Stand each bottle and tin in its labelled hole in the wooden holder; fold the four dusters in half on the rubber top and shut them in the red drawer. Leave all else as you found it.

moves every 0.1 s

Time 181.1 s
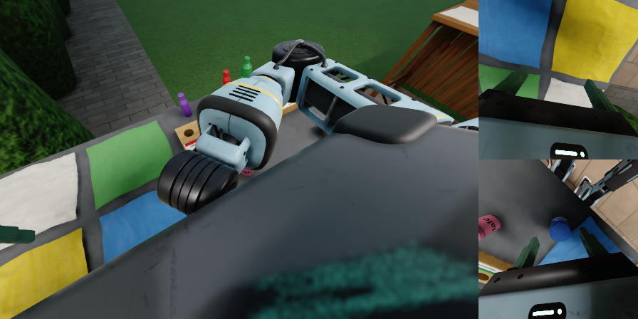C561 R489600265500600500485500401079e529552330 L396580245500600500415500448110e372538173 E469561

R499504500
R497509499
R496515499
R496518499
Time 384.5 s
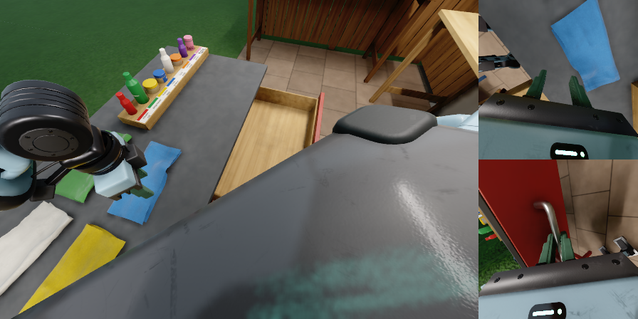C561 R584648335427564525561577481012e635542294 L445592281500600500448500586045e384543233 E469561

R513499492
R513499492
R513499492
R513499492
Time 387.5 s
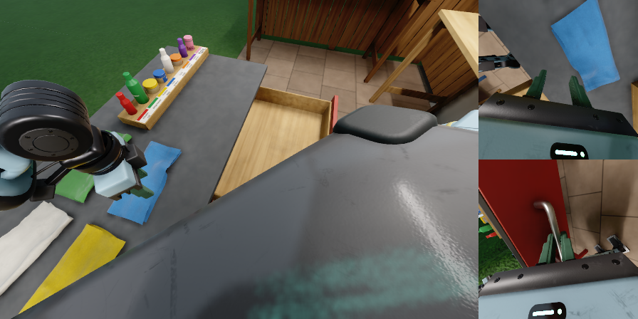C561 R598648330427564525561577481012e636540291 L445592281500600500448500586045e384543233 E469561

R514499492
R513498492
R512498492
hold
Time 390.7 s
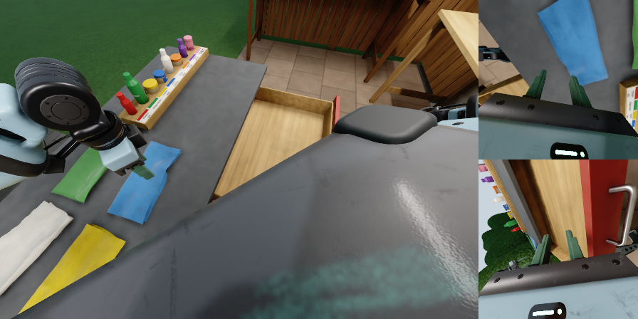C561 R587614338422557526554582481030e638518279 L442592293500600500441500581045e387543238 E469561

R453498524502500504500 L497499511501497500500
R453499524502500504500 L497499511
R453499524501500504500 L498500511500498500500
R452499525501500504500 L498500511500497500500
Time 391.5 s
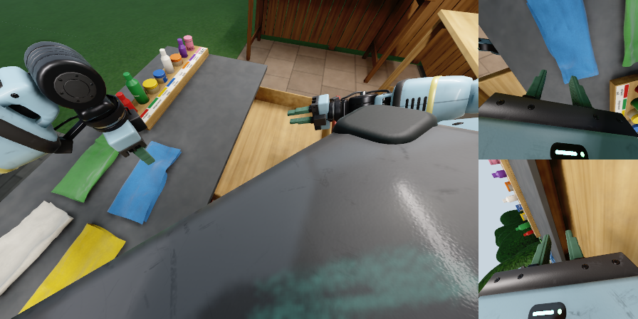C561 R545612359417548529545588482030e633537298 L439592303500600500436500577045e390543242 E469561

R469498511499502498500 L498500507500498500500
R482498506499502498500 L498500504
R487499503499502498500 L500500502
R487499503499501498500 L500500503
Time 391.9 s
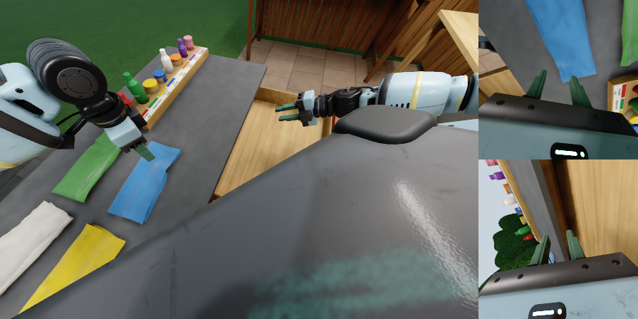C561 R537612362419551530547586480033e630542302 L439592305500600500435500576045e391543244 E469561

R488499503499501498500 L499500503500499500500
R488499503499502498500 L499500503
R488499503499502498500 L499500503
R488499502499501498500 L499500503
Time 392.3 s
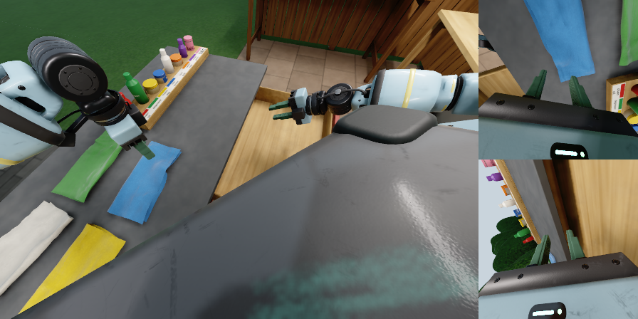C561 R531611363421553531548585478033e628545304 L438592306500600500434500575045e392543244 E469561

R488499502498502497500 L500500503500499500500
R488498502498502496500 L500500503
R489498502498502496500 L499500502
R489499502499503497500 L499500502
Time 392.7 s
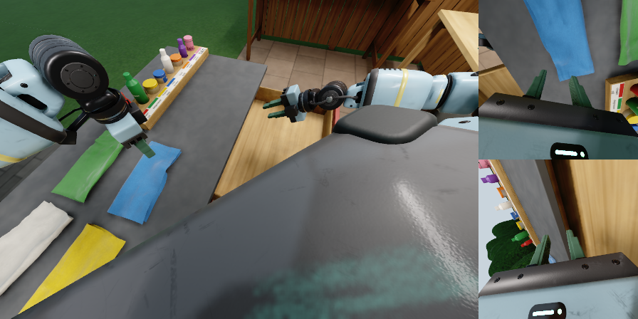C561 R525610364425558532552582474033e626547306 L438592307500600500433500574045e393543245 E469561

R488499502499503497500 L499500503500499500500
R489498502499502497500 L499500503
R489498502498502497500 L499500503
R484497502498503496503 L499500504500499500497
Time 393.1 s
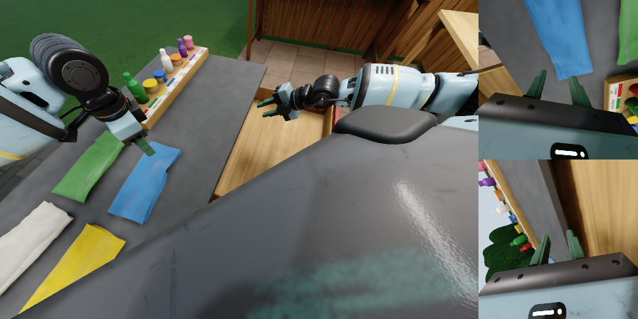C561 R520609364429562533554579471034e623550309 L438592309500600500432500574044e393543245 E469561

R469495503496505492500 L498500507
R457492505494507489500 L497500510500498500500e504495504
R452490506494508487500 L497500511500497500500
R452490504493508486504 L497500511
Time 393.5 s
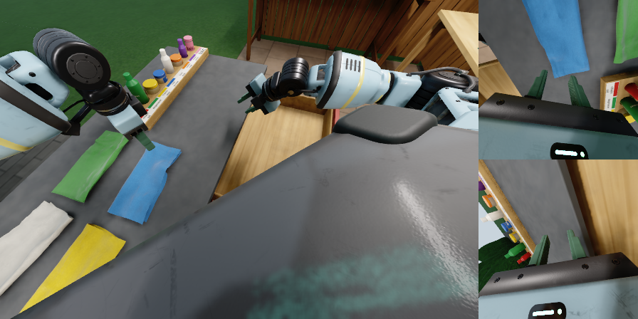C561 R503606366441573534562568460036e608560320 L437592312500600500430500572042e395542247 E469561

R455490501492507486500 L497500511501498500500
R459489499491506485500 L497500511501497500500
R463490496490505485500 L497500511
R467490495490504485500 L497500511500498500500
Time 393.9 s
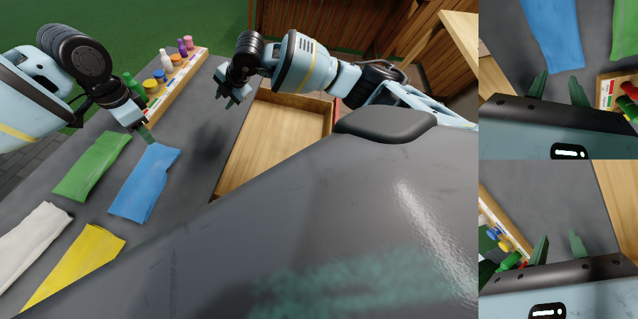C561 R483601365464590525571544444040e580564332 L435592318500600500428500569042e397542250 E469561

R470490494490503485500 L497500511500497500500
R471488493489502485500 L497500511
R473489492489502486500 L497500511500498500500
R474489492489502487503 L498500511500498500500
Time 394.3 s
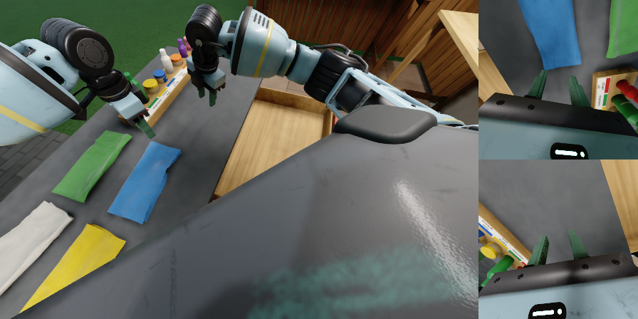C561 R470596362486598510575518437040e554558335 L434592323500600500425500566042e401542252 E469561

R478490493491501488500 L498500509500498501500
R482491494493501490500 L498500507
R487494496495501493500 L498500505500499500500
R491496497496501496500 L500500504
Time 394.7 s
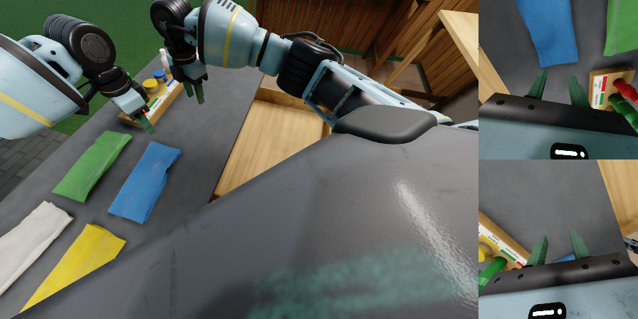C561 R463593359499600500576500435043e536552333 L433592326500600500424500565042e403542254 E469561

R496498499
hold
hold
hold
L499500500
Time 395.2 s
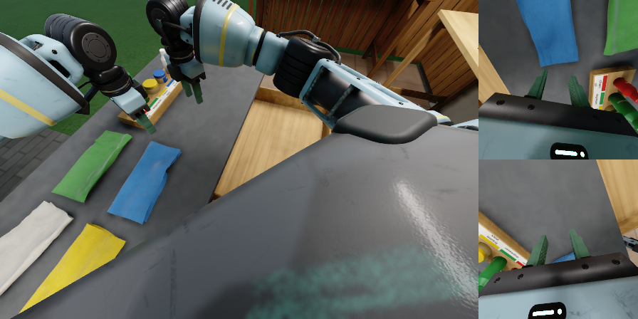C561 R462593359500600499575499434043e533551332 L433592326500600500424500565042e403542255 E469561

hold
hold
R501500500
hold
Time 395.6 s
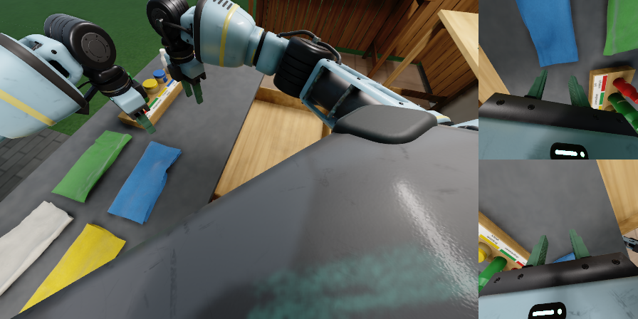C561 R462593359500600499575499434043e533551332 L433592326500600500424500565042e403542255 E469561

hold
hold
B501500505
B502499517
B505499533
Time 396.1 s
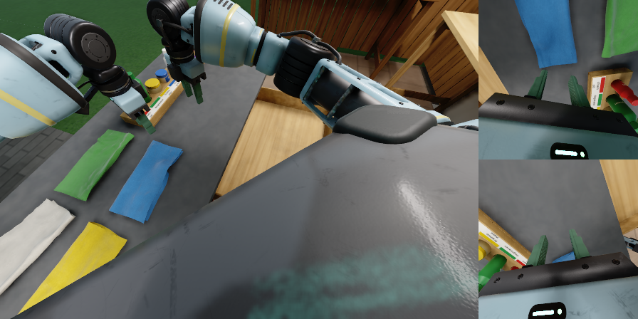C561 R462593359500600499575499434043e532551333 L433592326500600500424500565042e403542254 E469561

B507499548
B509498558
R499501500 B510498566
B510498568
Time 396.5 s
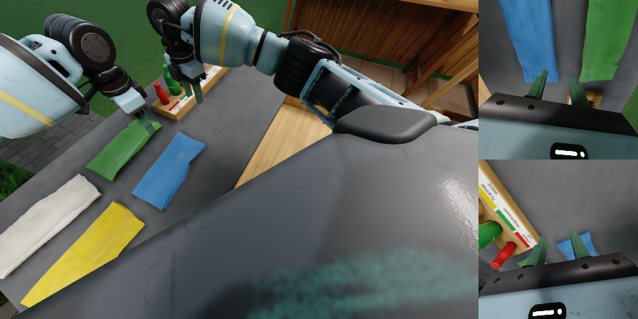C561 R462593359500600499575499434043e533551332 L433592326500600500424500565042e403542255 E469561

B510498567
B510498562
B509499554
B506499542
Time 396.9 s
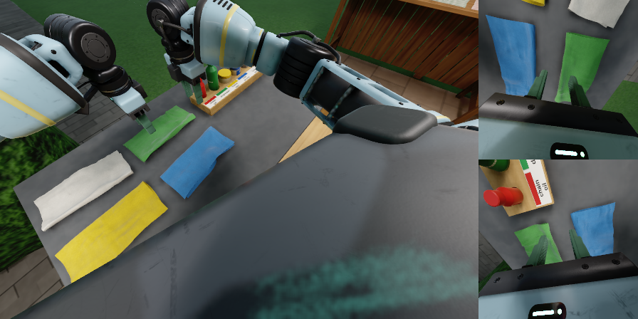C561 R462593359500600499575499434043e533551332 L433592326500600500424500565042e403542255 E469561

B504499527
B502500512
R501499500500500500500
hold
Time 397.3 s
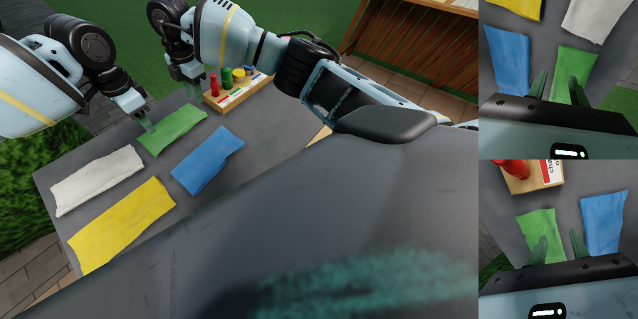C561 R463593359500600499575499434043e533551332 L433592326500600500424500565042e403542255 E469561

hold
hold
hold
E507493
E530471
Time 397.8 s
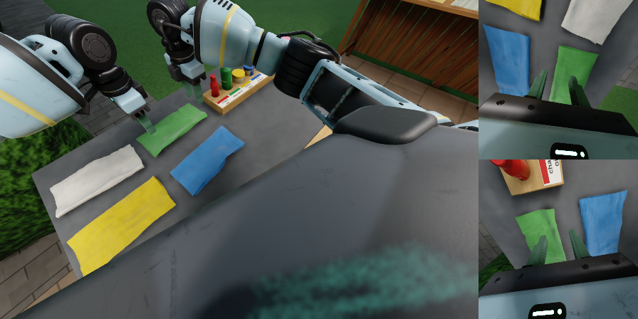C561 R463593359500600499575499434043e534551332 L434592326500600500425500566042e404542255 E469560

E562439
E590412
E602400
E591410
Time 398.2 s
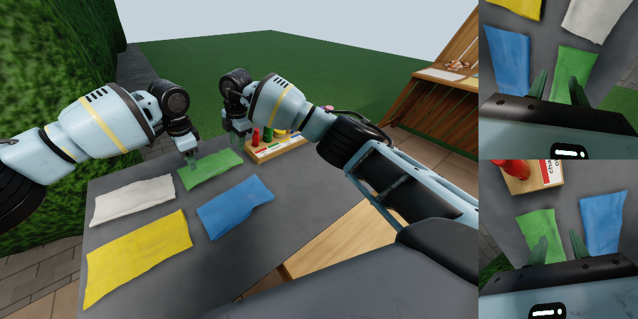C546 R498598361500600499555499416043e559557316 L461597337500600500444500583042e413547276 E484546

E562438
hold
hold
hold
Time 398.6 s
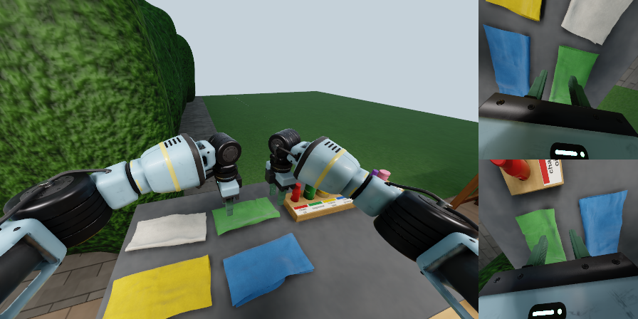C530 R533604355500600499531499405043e580563295 L491603342500600500469500595042e429553296 E500530

hold
hold
hold
R499505501 L500505500
R498511502501499500500 L500512501501499500500
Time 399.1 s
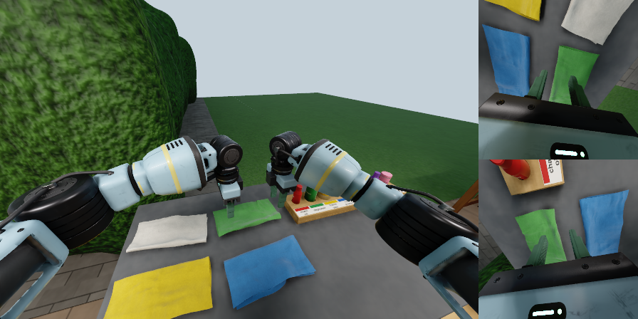C530 R534606355500600499530499405043e580563295 L492605342500600500469500595042e429553296 E500530

R497518504502499501500 L499519502502499501500
R496522505503499501503 L499522503503499501503
R495526506503498501500 L500527502503499501500
R495528506504498501500 L500530503503498501500
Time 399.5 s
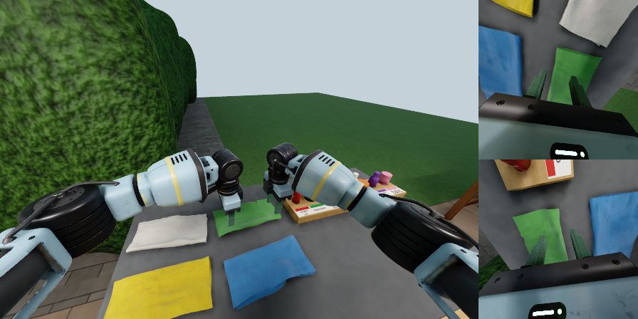C530 R532616358498600503533504406046e579568294 L491616343498600504467495594045e429559296 E500530

R496529505503498501500 L500531503
R497529504502499500500 L499530502502499500500
R498526502 L499527501e501510499
R500521501501500500500 L500522500
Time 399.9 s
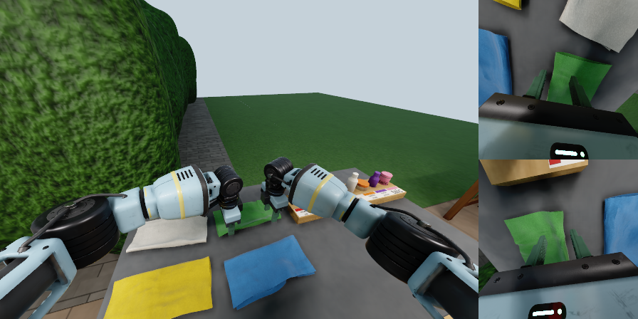C530 R531628359498600506534506406046e578573293 L491628344498600506466493594045e430565295 E500530

R500515500 L501516500
R500511499 L500512500
R500506500
hold
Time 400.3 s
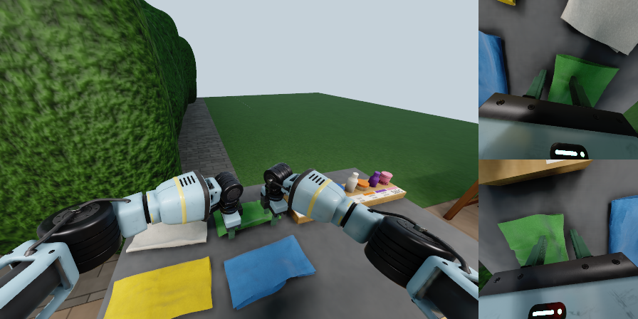C530 R531632359498600507534507406046e577576293 L491633344498600506466493594045e430567295 E500530

L500500500
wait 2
R500501500 L500501500
R500502500 L500502500
R500503500 L500503500
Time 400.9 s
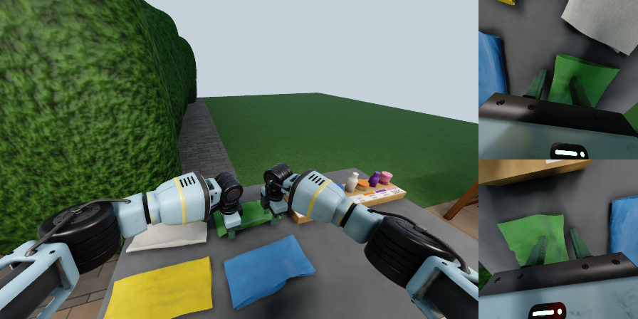C530 R531633359498600507534507406046e577576293 L491633344498600506466493594045e430568295 E500530

R500503500 L500503500
R499503500 L500503500
R499503500
L500503501
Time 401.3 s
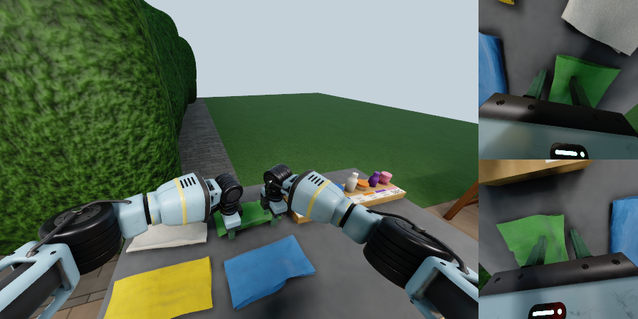C530 R531633359498600507534507406046e577576293 L491634344498600506466493594045e431568295 E500530

hold
hold
R499503501500500501492 L499503501500500500492
R499503502 L499503502
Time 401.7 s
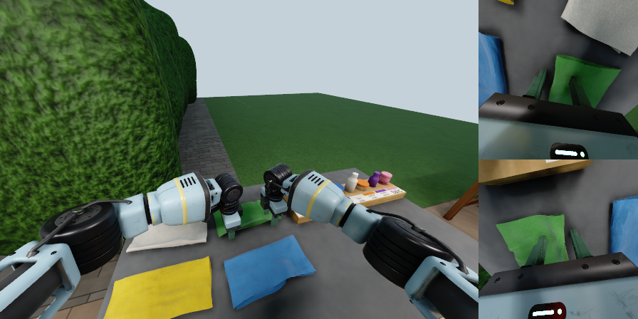C530 R531633359498600506534506406040e577576293 L491634344498600506466494594040e431568295 E500530

R498502503500500500483 L499502503501500501484
R498502506 L498502506
R498502505501500500490 L498502506501500500491
R499502504501500500490 L498502505
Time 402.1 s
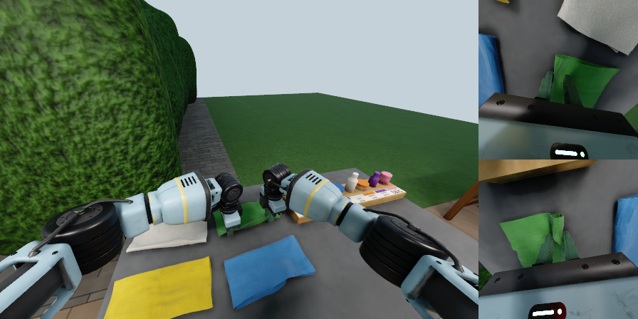C530 R530633360498600506534507406020e575576293 L491634345498600506466494594022e432568295 E500530

R499502503500500500490 L498501504501500500490
R499502504 L498502505
R499502504500500500494 L499502504500500500493
R499502503500500500494 L499502503500500500493
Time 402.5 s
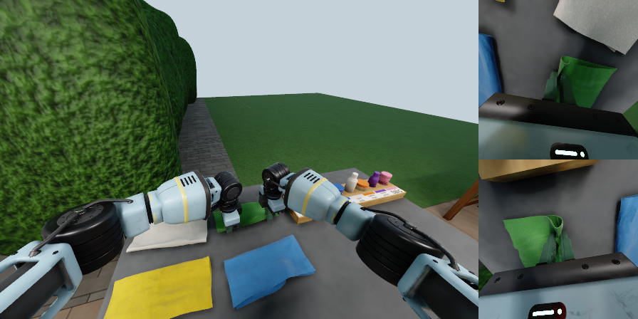C530 R530633362498600506534507406011e573575294 L490634347498600506466493594007e432568295 E500530

R500502503500500500495
R500502502500500500495
R500502501500500500495
hold
hold
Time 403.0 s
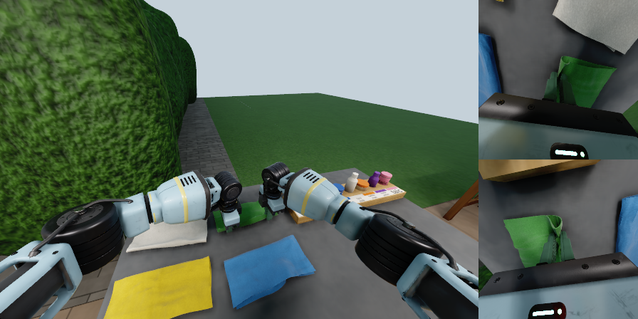C530 R530633362498600506534507406010e573575294 L490634347498600507466493594007e432568295 E500530

R500496502 L499498503500499500500
R500489503 L498491504
R500480504500499500500 L499482504499499500500
R499473503499499500500 L500476503499499500500
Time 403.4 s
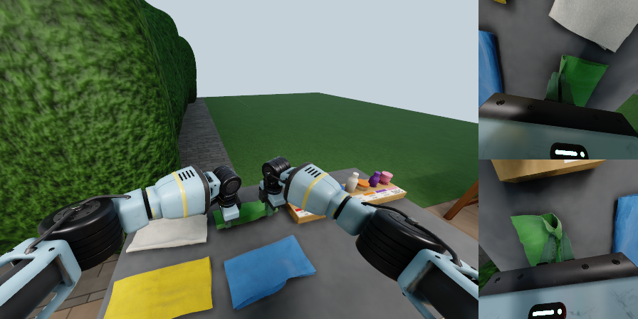C530 R530628362498600506535507406010e573572294 L490629347498600506465494593003e432566295 E500530

R499466502 L500470502499499500495
R499464500498500499500 L499467502499500500500
R500463498498501499500 L498467500498501500500
R499465495498502499500 L498467499498502499500
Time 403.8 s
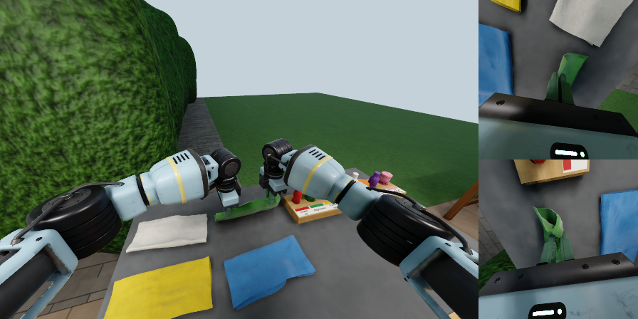C530 R529611362499600504534504406010e572564296 L489614348498600504465496594003e431559296 E500530

R498465491498504499500 L497467498498503499500e496481501
R495468487497506499500 L496468496498504500500
R491474480498508500500 L491471493498507500500
R487482473499511500500 L485476489498510499500
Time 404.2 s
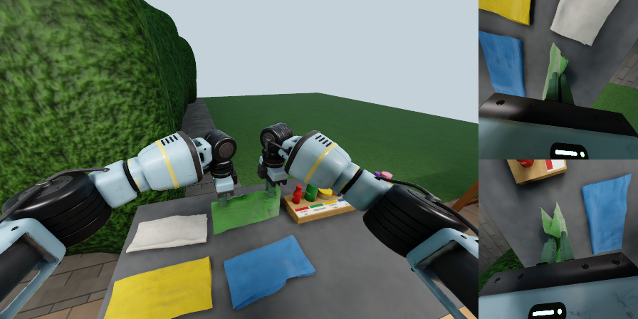C530 R526598355499600501524501403010e574559297 L486601346499600501473499596003e428552296 E500530

R486489469499513500500e514494499 L480483486499513499500
R484494468499513500500e514489499 L479490486499514500500
R486497472499511500500e510493499 L481494487499512501500
R488498477499509500500e506495499 L485496490500510500500
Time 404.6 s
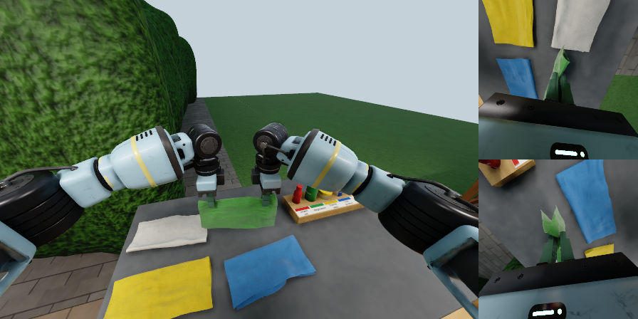C530 R520595344500600501508501400010e580556296 L479596341499600500490500600003e417550294 E500530

R491498483500507500500e505493499 L489497493500508500500
R494499488500505500500e502495500 L492498494500506500500
R497500494e501498500
L499500499
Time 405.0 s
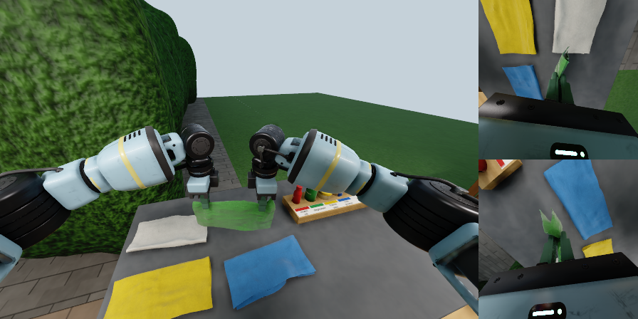C530 R517594338500600500500500400010e581554296 L475595338500600501499499600003e413550293 E500530

hold
hold
hold
hold
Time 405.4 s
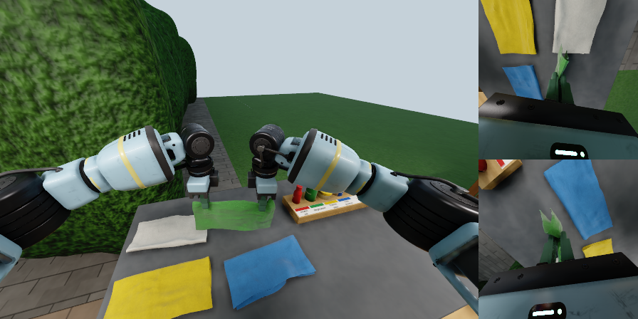C530 R517594338500600500500500400010e581554296 L475595338500600500499500600003e413550293 E500530

hold
hold
hold
hold
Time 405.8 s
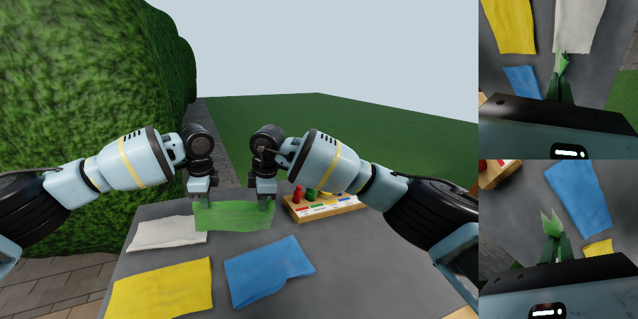C530 R517594338500600500500500400010e581554296 L475595338500600500499500600003e413550293 E500530

hold
hold
hold
hold
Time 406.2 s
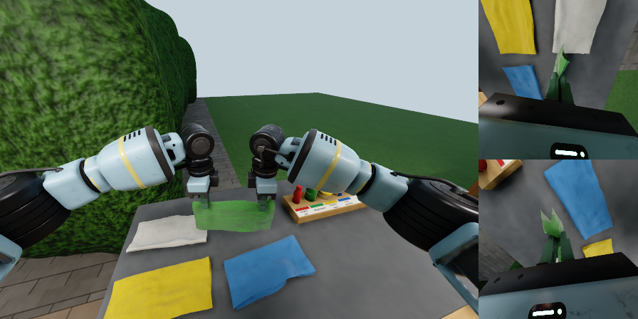C530 R517594338500600500500500400010e581554296 L475595338500600500499500600003e413550293 E500530

hold
hold
hold
hold
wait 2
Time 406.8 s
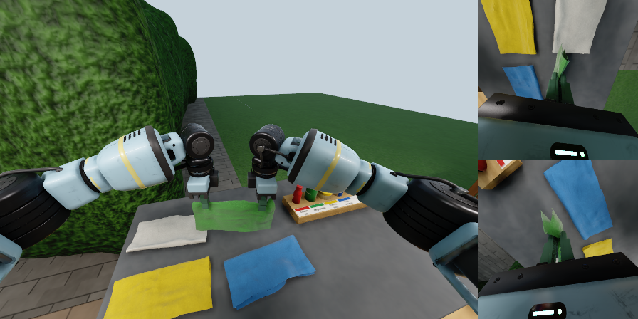C530 R517594338500600500500500400010e581554296 L475595338500600500499500600003e413550293 E500530

hold
hold
B500500499
B500500495
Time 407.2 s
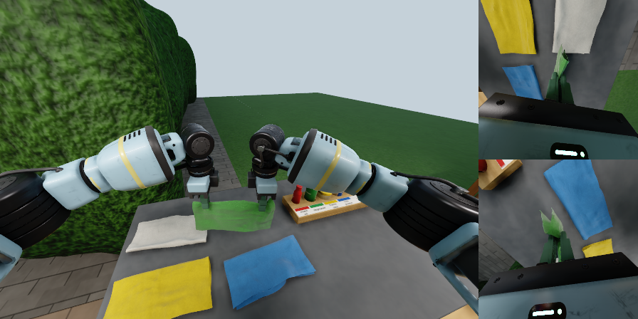C530 R517594338500600500500500400010e581554296 L475595338500600500499500600003e413550293 E500530

B501499487
B502498479
B503497472
B503496464
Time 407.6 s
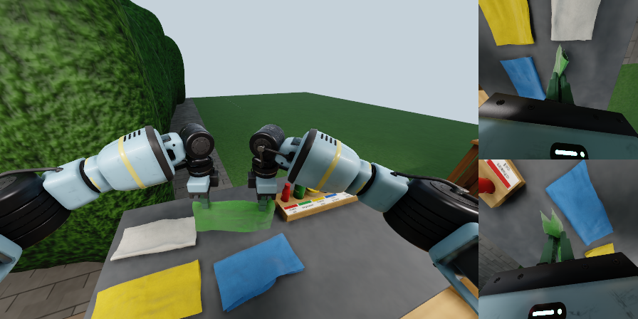C530 R517594338500600500500500400010e581554296 L475595338500600500499500600003e413550293 E500530

R501500500 B504495457
L500500500 B504495450
B505494445
B505494439
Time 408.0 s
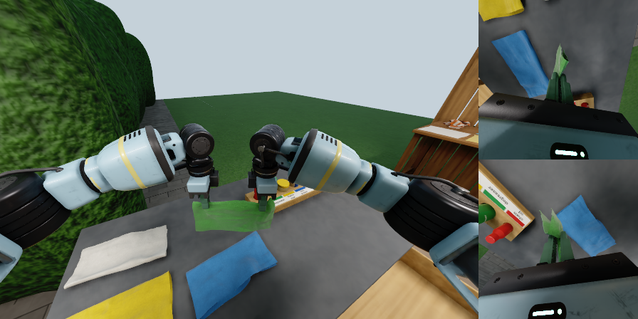C530 R517594338500600500500500400010e578554297 L475595338500600500499500600003e410550290 E500530

B506493434
B506493430
B506492427
B506492423
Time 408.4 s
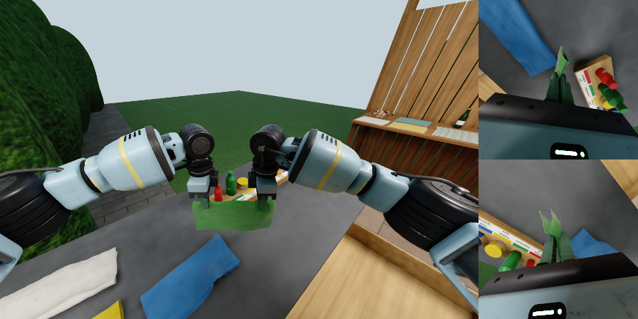C530 R517594338500600500500500400008e578554298 L475595338500600500499500600003e410550290 E500530

B506492421
B507492419
B507491418
R500500500 B507491419
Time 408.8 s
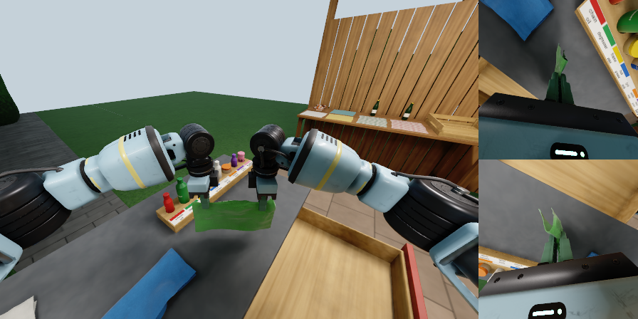C530 R517594338500600500500500400007e577554298 L475595338500600500499500600003e409550289 E500530

B507491419
B506492422
B506492424
L499500499500500500500 B506492426
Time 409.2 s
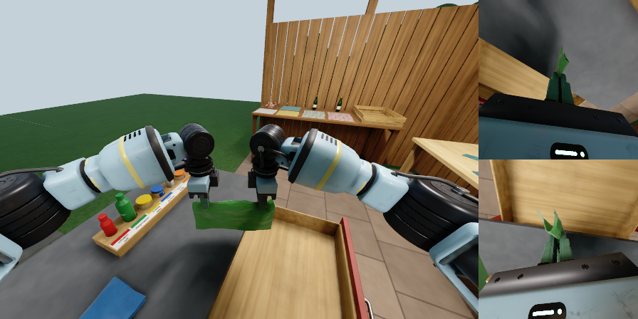C530 R517594338499600500500500400007e578554298 L475595338500600500499500600003e410550290 E500530

B506493429
B506494435
B505494439
B504494445
